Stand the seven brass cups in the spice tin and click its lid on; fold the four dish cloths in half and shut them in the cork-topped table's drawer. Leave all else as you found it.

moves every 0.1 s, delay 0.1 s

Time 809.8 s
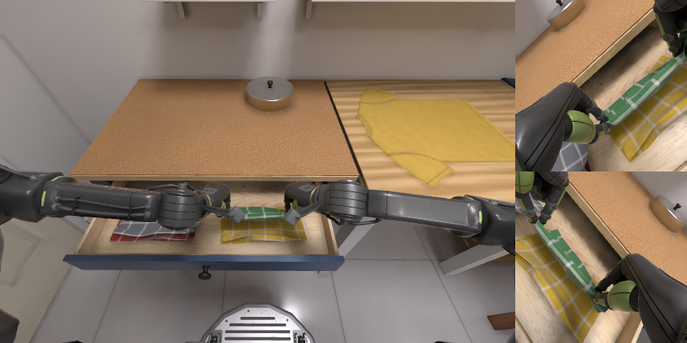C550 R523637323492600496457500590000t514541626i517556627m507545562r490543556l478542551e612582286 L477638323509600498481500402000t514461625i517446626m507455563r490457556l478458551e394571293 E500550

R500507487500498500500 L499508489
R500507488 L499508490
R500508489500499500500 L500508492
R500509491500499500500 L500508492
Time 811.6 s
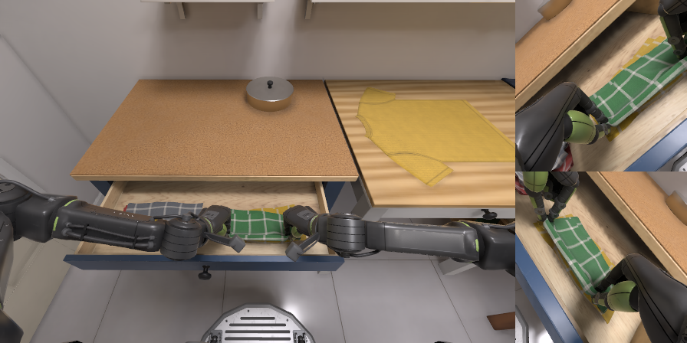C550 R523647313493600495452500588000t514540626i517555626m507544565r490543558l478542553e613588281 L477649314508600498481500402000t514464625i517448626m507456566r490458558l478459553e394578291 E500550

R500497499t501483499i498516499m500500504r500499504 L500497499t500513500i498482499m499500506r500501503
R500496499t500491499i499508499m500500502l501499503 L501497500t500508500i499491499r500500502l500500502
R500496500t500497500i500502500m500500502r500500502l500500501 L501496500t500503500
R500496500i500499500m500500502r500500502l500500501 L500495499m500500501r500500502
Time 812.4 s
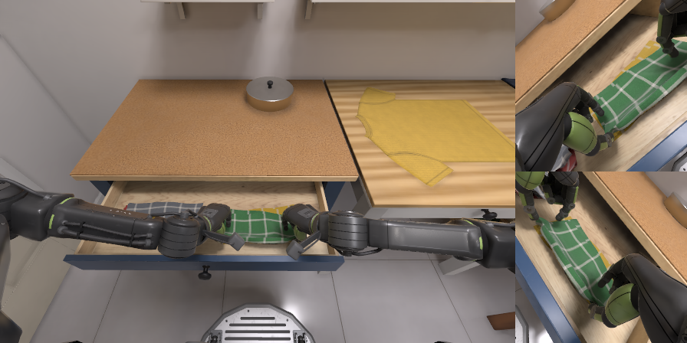C550 R523645313493600495452500588018t515524624i515570625m507543573r490542564l478539560e614587281 L477646314508600498481500402018t515476624i515430625m506456574r490459565l479461559e394577291 E500550

R500487499m500500501r500499501 L500486499
R500484499 L500484499
R500482499 L500482499e498489503
R499481499 L500482499e498488503
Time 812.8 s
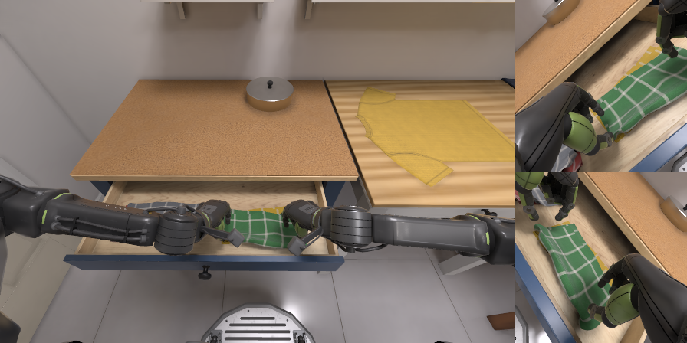C550 R523639313493600496452500588018t515524624i515570625m506543574r490540566l478539560e614584283 L477640314509600498481500402017t515475624i515430625m506456574r490459566l479461560e393573291 E500550

R500482500 L500483499e498489502
R500485499 L500485499
R500491499 L500491499
hold
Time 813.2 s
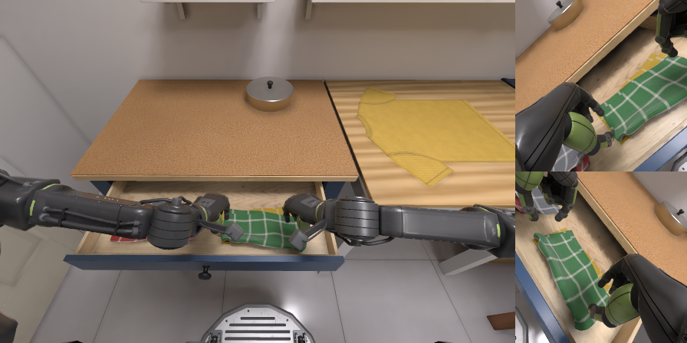C550 R523633313493600496452500588018t515524624i515570625m506543574r490540566l478539560e615581284 L477634314509600498481500402017t515475624i515430625m506456574r490459566l479461560e393570292 E500550

L500499499
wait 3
R499499499
hold
hold
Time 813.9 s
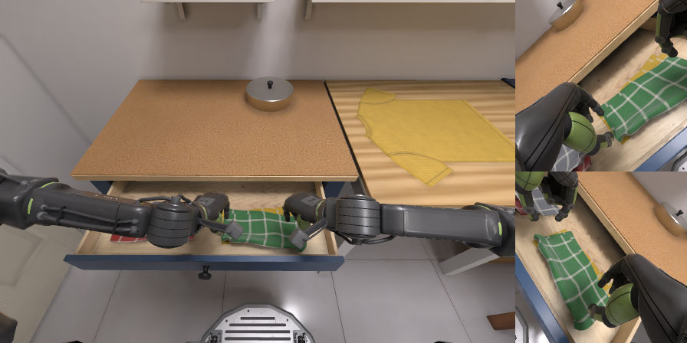C550 R523632313493600496452500588018t515524624i515570625m506543574r490540566l478539560e615581284 L477633314508600498481500402017t515475624i515430625m506456574r490459566l479461560e393570292 E500550

hold
R499497500 L500497500t500495500i500505500
R499496501 L500495501
R500495502 L500494502t500495500i500505500
R500494502 L500494502t500496500i500505500
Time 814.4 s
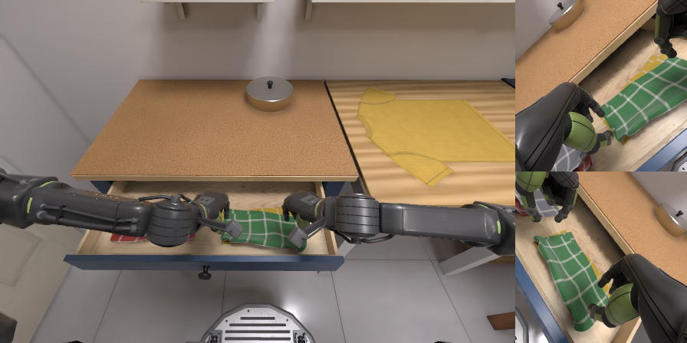C550 R522632313493600495452500588018t515524624i515570625m506543574r490540566l478539560e614581284 L477633315508600498480500402012t515472624i515433625m506456574r490459566l479461560e393570292 E500550

R500494502 L500494502t500496500i501505500
R500494501 L499494501t500496500i501506500
Lt500496500i501506500
L500498499t500496500i500505500
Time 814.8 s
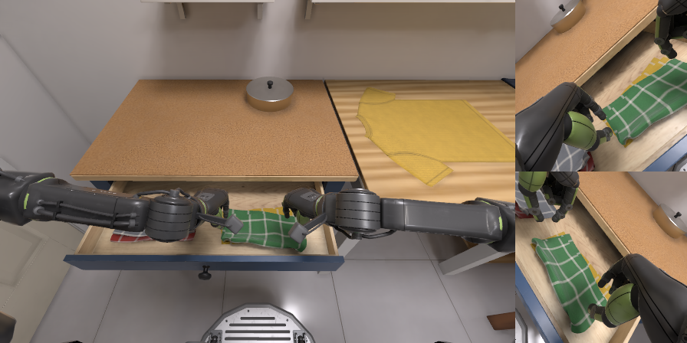C550 R522630314493600496452500588018t515524624i515570625m506543574r490540566l478539560e614580285 L477631316508600498481500402004t515467624i516439626m506456574r490459566l479461560e392568292 E500550

Lt500495500i500506500
Lt500495500i501506500
Lt500495500i501505500
Lt500495500
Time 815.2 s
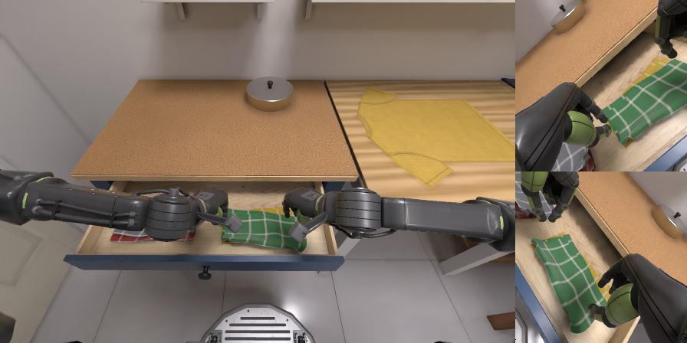C550 R523629314493600496452500588018t515524624i515570625m506543574r490540566l478539560e614580285 L477630316509600498481500402000t515461625i516447626m506456574r490459566l479461560e392568292 E500550

Lt500495498i501507498 B496499500
Lt501482493i503520492m500500498r500500498l500500498 B486494500
Lt501489496i502513495m500500497r500500497l501500497 B472487500
Lt500496499i500505499m500500497 B459482499
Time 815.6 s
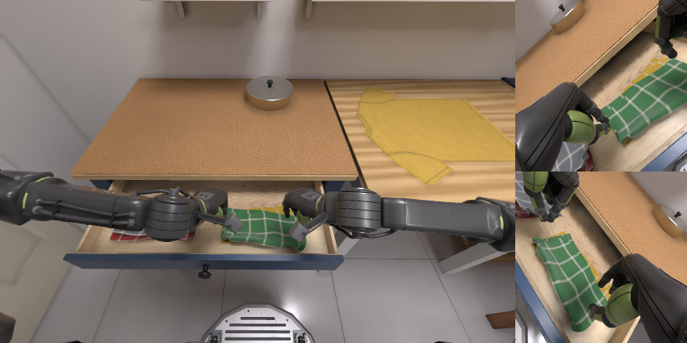C551 R523630313493600495452501588018t515524624i515570625m506543574r490540566l478539560e616580281 L478631315509600497480499402000t515459624i518450625m506456573r490459565l479461559e394568288 E500550

R503497495501500501500 Lt500498499i499499500m500500497r500500497l500500497 B451479499
Li500498500m500500499r500500499l500500499 B448478499
Lm500500501r500500501l500500501 B452479500
L499501503500500500500m500500502l500500502 B461483500
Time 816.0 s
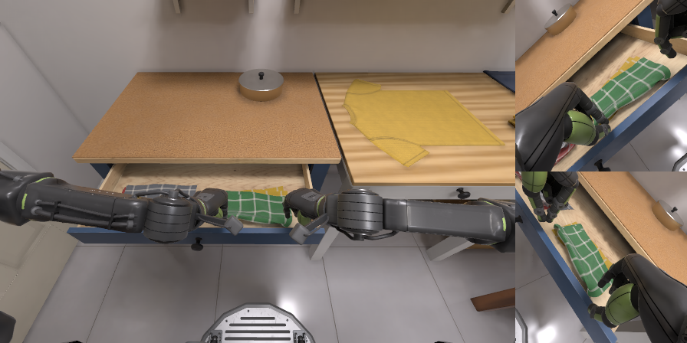C550 R522629314492600496452500588018t515524624i515570625m506543574r490540566l478539560e615580283 L477630316508600498480500402000t514461625i517450625m506456570r490460562l479461556e393568290 E500550

Lt501496499i501500500m500500502l500500502 B475489500
Li500500499 B490495500
R498501504
hold
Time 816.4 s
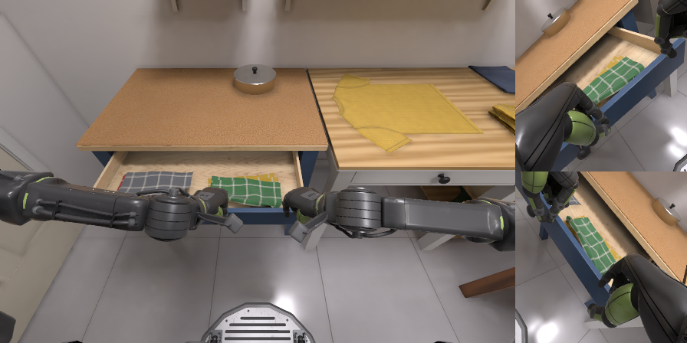C550 R522629316492600496452500588018t515524624i515570625m506543574r490540566l478539560e613580287 L477630317508600499480500402000t515462625i518450625m506456572r490460564l479461558e392568294 E500550

Li500499500
hold
Lt500496499
hold
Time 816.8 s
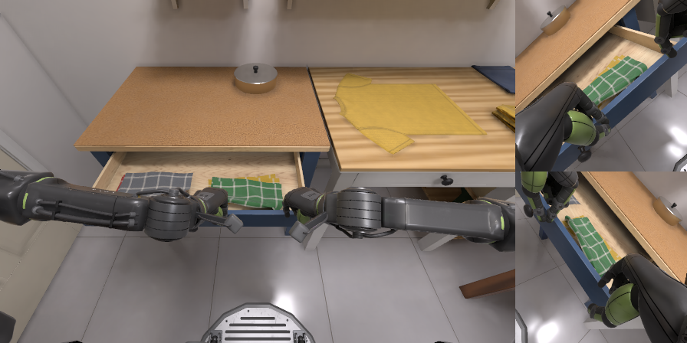C550 R523629314492600496452500588018t515524624i515570625m506543574r490540566l478539560e615580285 L477630316509600498480500402000t515462625i518451625m506456572r490459564l479461558e392568292 E500550

hold
Lr500500501
Li500498500
hold
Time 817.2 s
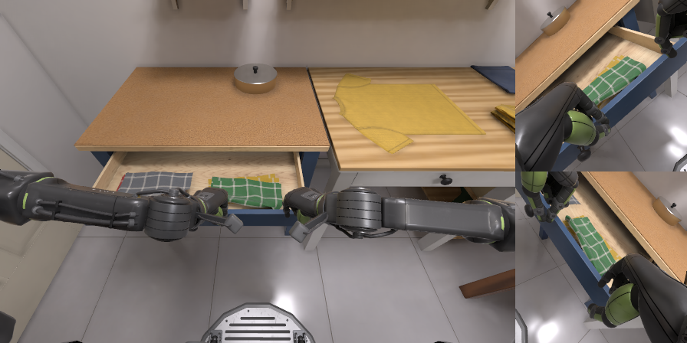C550 R523629315492600496452500588018t515524624i515570625m506543574r490540566l478539560e615580285 L477630316508600498480500402000t514462625i518451625m506456572r490460565l479461558e392568292 E500550

hold
Lt500497499
hold
hold
hold
Lt500496499
Li500499500
hold
hold
Lt500497499i500498500
hold
hold
hold
Li500499500r500500499
hold
hold
hold
hold
hold
hold
hold
hold
hold
hold
hold
hold
hold
hold
Li500498500
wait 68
L500501499502500500500
L499502498504500499500
L498505497507499499500
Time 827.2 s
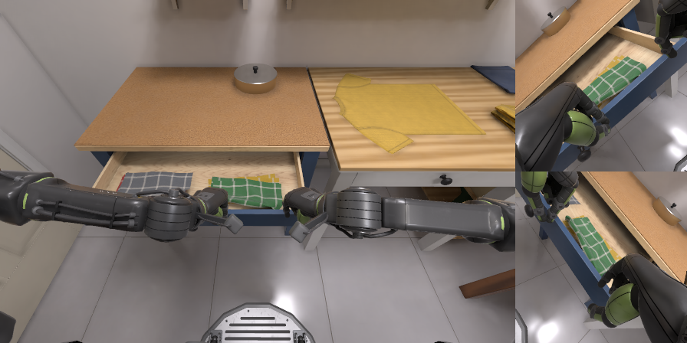C550 R523629315492600496452500588018t515524624i515570625m506543574r490540566l478539560e614580285 L477631316509600500480502402000t514462625i518450625m506456572r490460564l479461558e392569292 E500550

L497507497509498499500
L498509497511499498500
L498509497512499498500
L498509496512499498500
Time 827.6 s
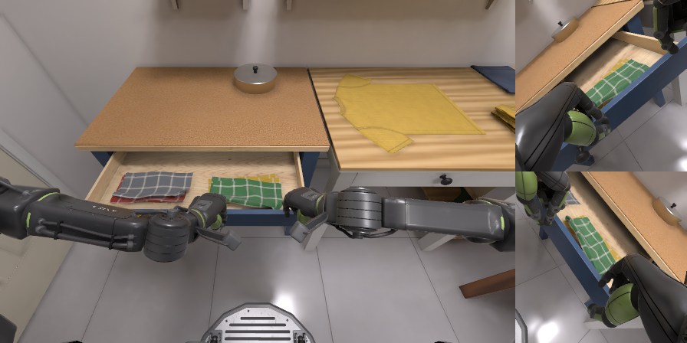C550 R523629315492600496452500588018t515524624i515570625m506543574r490540566l478539560e614580285 L476634316511598514482516403000t514462625i518450625m506456572r490460564l479461558e391576289 E500550

L498509496511499498500
L498510497511498498500e502516494
L498510497512498498500
L498509497512499498500i500498500
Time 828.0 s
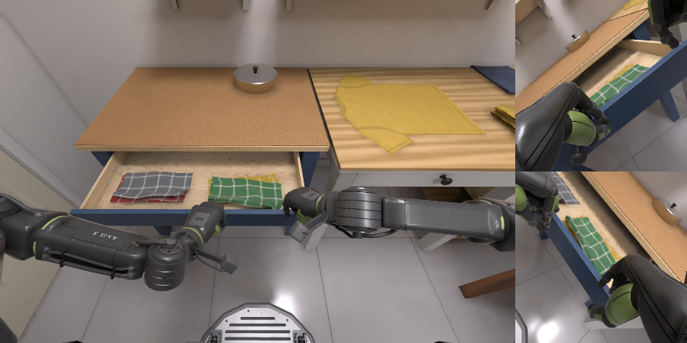C550 R523629315492600496452500588018t515524624i515570625m506543574r490540566l478539560e615580285 L476639315512594530485532406000t514462625i518450625m506456572r490460564l479461558e392584286 E500550

L498509497511499498500
L497510497512499498500
L498510497512499498500
L498510498511498498500
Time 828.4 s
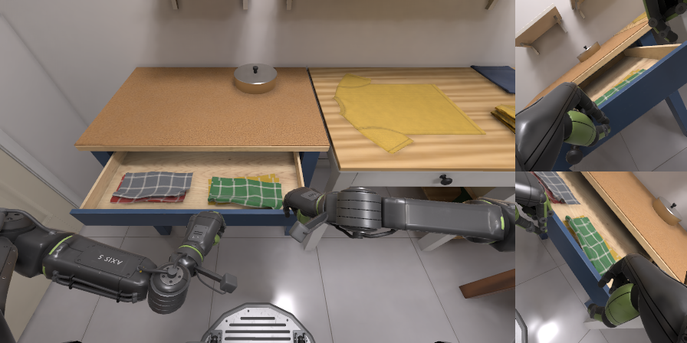C550 R523629315492600496452500588018t515524624i515570625m506543574r490540566l478539560e614580285 L475642315514589544487546412000t514462625i518450625m506456572r490460564l479461558e392589282 E500550

L498509499510498498500e506512497
L498508500510499499500
L498507501509499499500
L498507501508499499500
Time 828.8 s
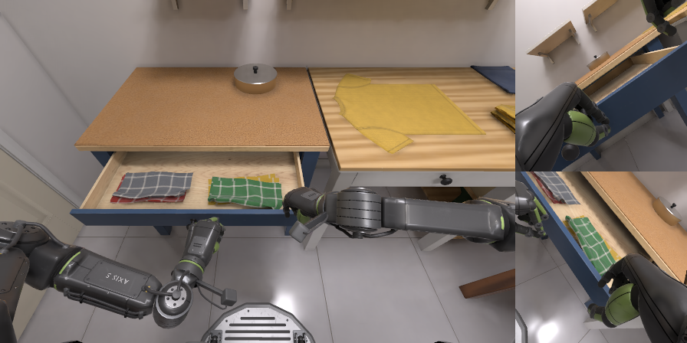C550 R523629315492600496452500588018t515524624i515570625m506543574r490540566l478539560e614580285 L474647315514579559490561421000t514462625i518450625m506456572r490460564l479461558e395596280 E500550

L499507502507500499500
L498507503507500499500
L498507504507499499500
L498508507508499498500
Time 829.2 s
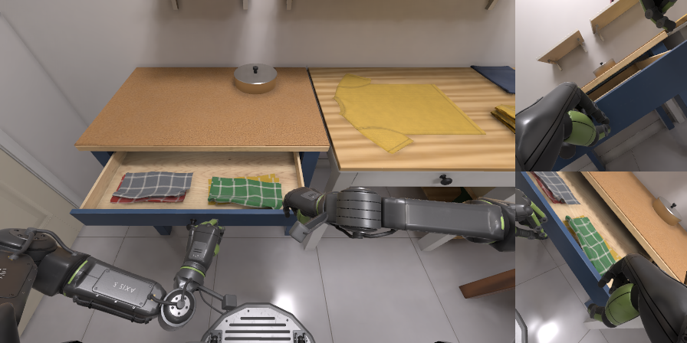C550 R523629315492600496452500588018t515524624i515570625m506543574r490540566l478539560e614580285 L473649316515573567491568427000t514462625i518450625m506456572r490460564l479461558e396598279 E500550

L498507508507499498500
L498506508506500499500
L498504507504500500500
hold
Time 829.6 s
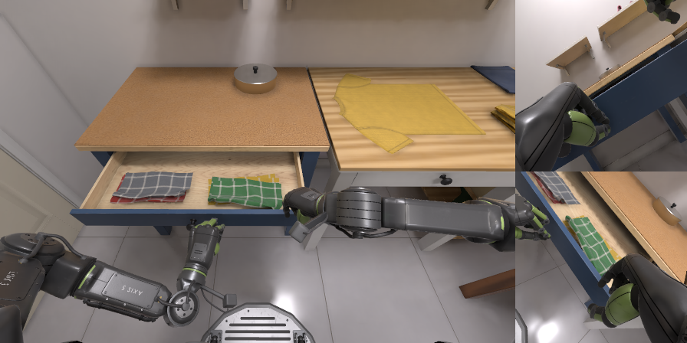C550 R523629315492600496452500588018t515524624i515570625m506543574r490540566l478539560e614580285 L472652320516565574493575435000t514462625i518450625m506456572r490460564l479461558e398601278 E500550

hold
hold
hold
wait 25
L500499503501500500500
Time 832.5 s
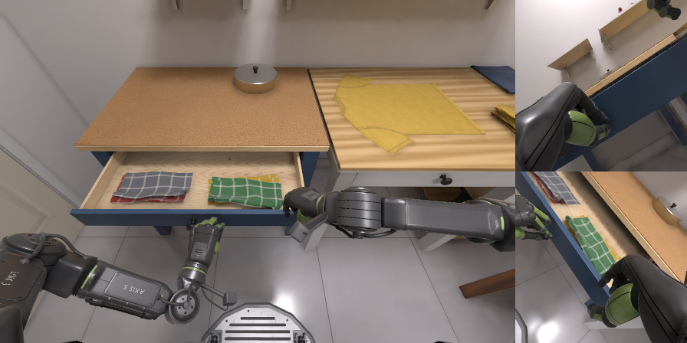C550 R523629315492600496452500588018t515524624i515570625m506543574r490540566l478539560e614580285 L472653321516564575493576436000t514462625i518450625m506456572r490460564l479461558e398601278 E500550

L500500506
L500499507501500499500e503498505
L500499508t500497498
L500500510502499500500i500496501
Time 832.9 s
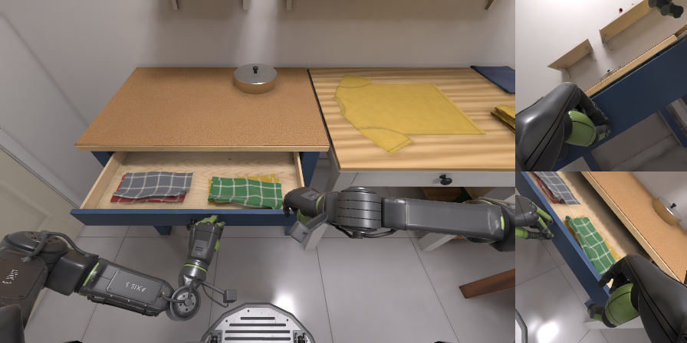C550 R523629315492600496452500588018t515524624i515570625m506543574r490540566l478539560e614580285 L472653323516564575494577437000t514464625i518454624m506456572r490460564l479461558e399601280 E500550

L499500512i500495501m500500499l500500499
L499501515502499500500t501493498i500495501m500500498r500500498l500500498
L499501519503499500500i500494501m500500497
L499501521503499500500i500493501r500499498l500499498
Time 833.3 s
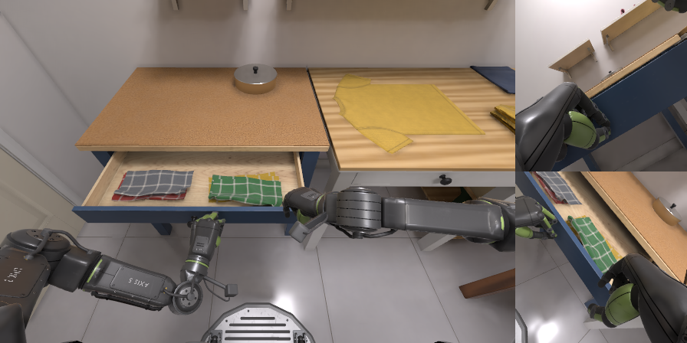C550 R523629315492600496452500588018t515524624i515570625m506543574r490540566l478539560e614580286 L472653327516562577494579438000t514465624i519456623m506456571r490460563l478461557e400601281 E500550

L499501523503499500500i500493501m500500498r500499498
L500501523504499500500i500493501
L500501523504499500500t500493498i500493501e508499509
L500500523503499500500t500494498i500493501
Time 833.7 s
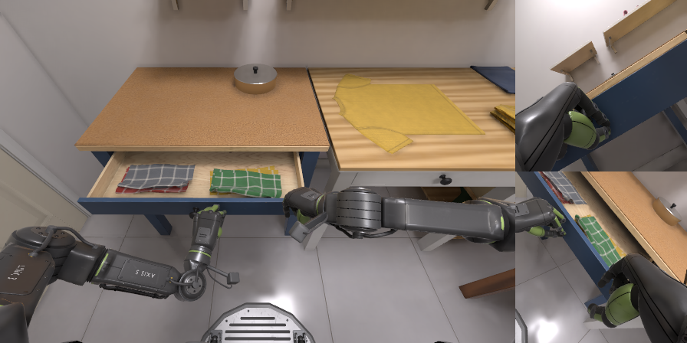C550 R523629315492600496452500588018t515524624i515570625m506543574r490540566l478539560e614580285 L472653334515558580495581442000t514465624i519455623m506456569r490459561l478460555e401601282 E500550

L500500524503499500500i500493501
L500500524504499500500i500492501
L500500523504499500500
L500500523504499500500
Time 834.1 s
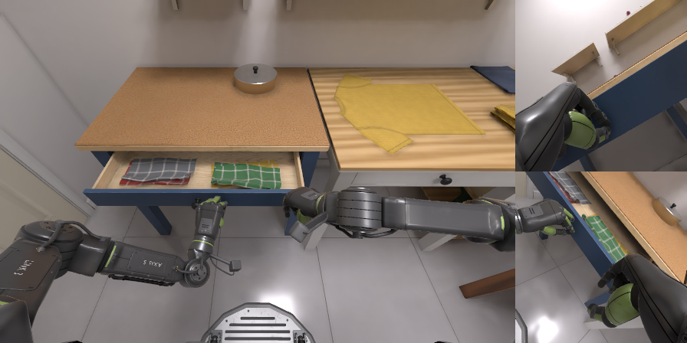C550 R523629315492600496452500588018t515524624i515570625m506543574r490540566l478539560e614580285 L472653343514554583496584446000t513464624i519454623m506456569r490459561l478460555e405601285 E500550

L500501522503499500500i500494502
L500501523503499499500t501496499e510500508
L500500523503499500500i500494503e511499508
L500500523504499500500e511500507
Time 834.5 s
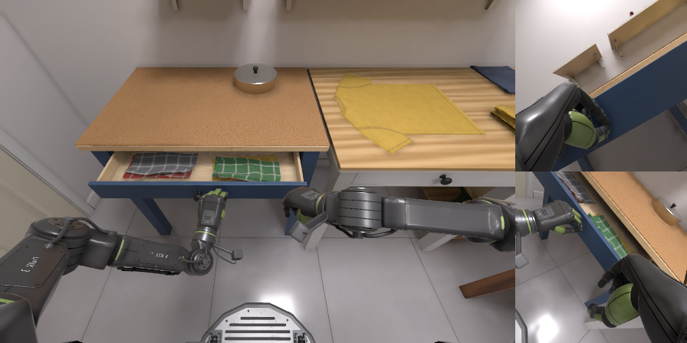C550 R523629315492600496452500588018t515524624i515570625m506543574r490540566l478539560e614580285 L472653351514550585496586450000t513463623i519453623m506456569r490459561l478460555e408601288 E500550

L500500523504499500500t501497499
L500500523503499500500
L500500523503499500500i500494502
L500500523504499500500
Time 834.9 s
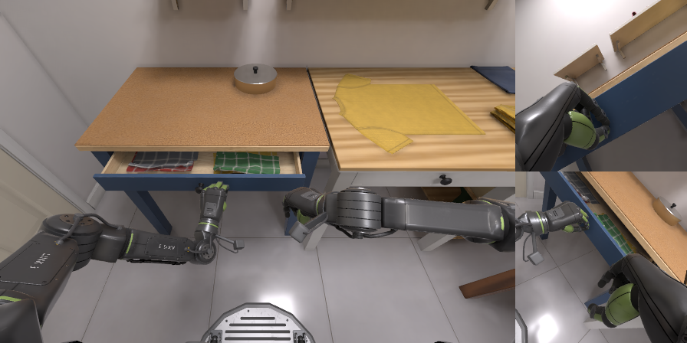C550 R523629315492600496452500588018t515524624i515570625m506543574r490540566l478539560e614580285 L472653358513547588497588453000t513463623i519453623m506456569r490459561l478460555e411602289 E500550

L500500523504499500500
L500500522503499500500
L500500522503499501500
L500500522503499501500
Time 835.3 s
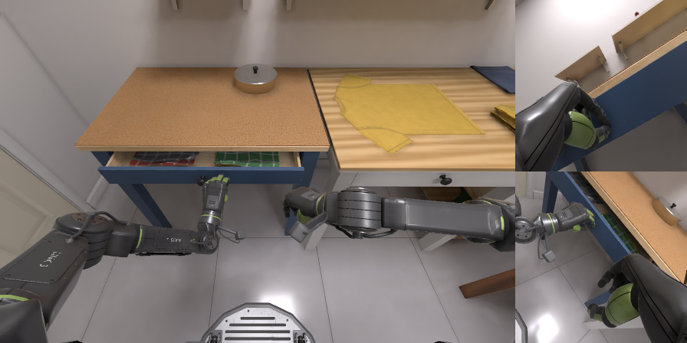C550 R523629315492600496452500588018t515524624i515570625m506543574r490540566l478539560e614580285 L472654367512542590497591458000t513463623i519453622m506456569r490459561l478460555e416603291 E500550

L500499523503499500500
L500499523503499500500e518502508
L500500523504498500500
L500499521
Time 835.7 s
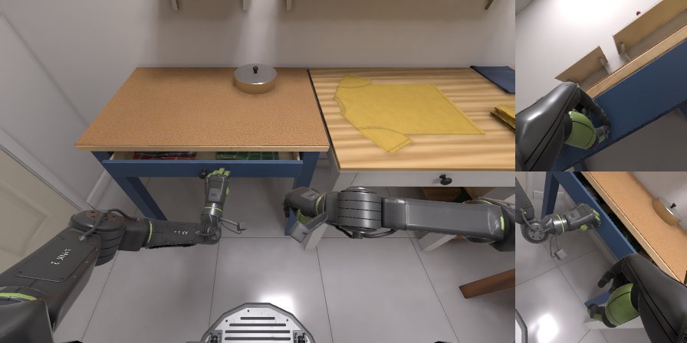C550 R523629315492600496452500588018t515524624i515570625m506543574r490540566l478539560e614580285 L471654375510538592497593462000t513463623i519453622m506456569r490459561l478460555e422604293 E500550

L500499518502499501500
L500499516502499501500
L500499514502499500500
L500499513i500494503
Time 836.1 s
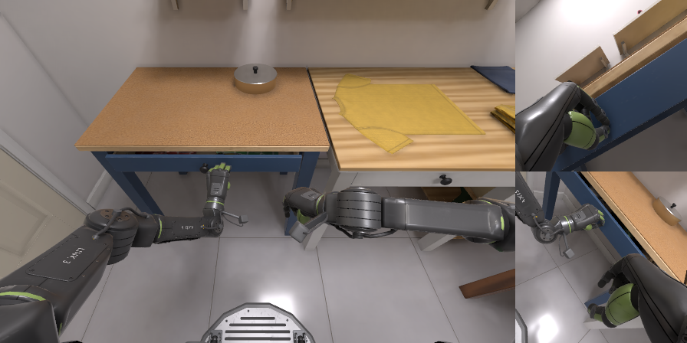C550 R523629315492600496452500588018t515524624i515570625m506543574r490540566l478539560e614580285 L471654380509535593497594465000t513463623i519453622m506456569r490459561l478460555e427605294 E500550

L500499512502500500500
L500499513
L500498513501499500500
L500498513
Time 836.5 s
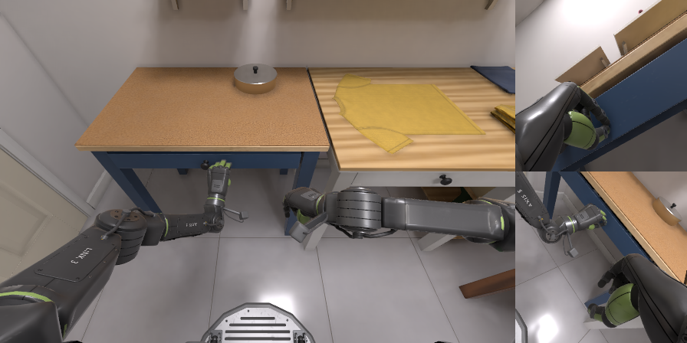C550 R523629315492600496452500588018t515524624i515570625m506543574r490540566l478539560e614580285 L471654384508534594497594466000t513463623i519453623m506456569r490459561l478460555e431606294 E500550

L500498512501499500500
L500498512i500493502
L500498511501499500500
L500498508t500498499
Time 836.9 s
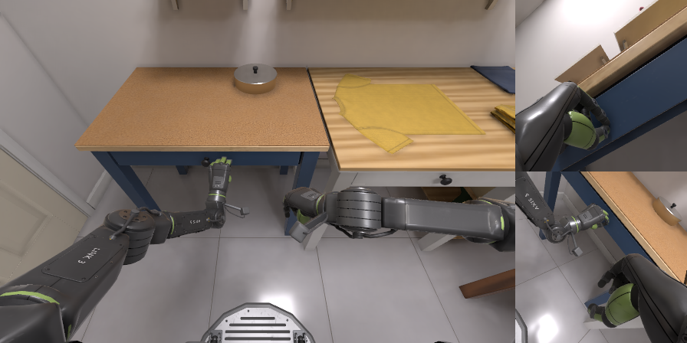C550 R523629315492600496452500588018t515524624i515570625m506543574r490540566l478539560e614580285 L471654388507533594497594467000t513463623i519453622m506456569r490459561l478460555e435607294 E500550

hold
hold
Lt501498499
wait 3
Lt501497500
Li500495503
hold
Li500495502
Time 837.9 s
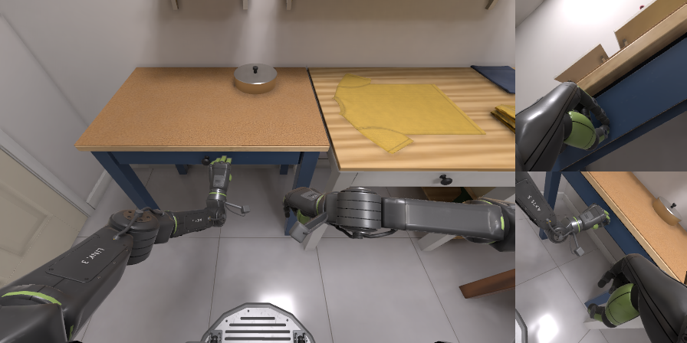C550 R523629315492600496452500588018t515524624i515570625m506543574r490540566l478539560e614580285 L471654388507533594497594467000t513463623i519452623m506456569r490459561l478460555e436607294 E500550

Lt501497499
L500498504
L500498505501500500500
L500498506
